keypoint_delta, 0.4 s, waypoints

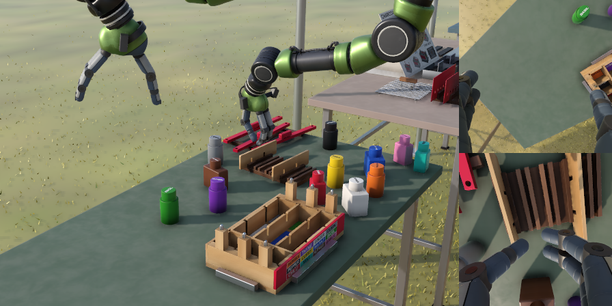R 75 638 1631, 11 99 4, 66 -5 -75, 15, tips 0 -17 145, 12 16 146, -12 16 147. L -221 365 1171, -16 99 5, 97 15 19, 126, tips 0 75 145, 12 -74 147, -12 -74 147. Base. Camera 1529, 0 39 92, 100 1 0

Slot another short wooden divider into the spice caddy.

R499501552498498512510499511t500500500i500500500m500499500 L499500501502499498502501500 B500500500
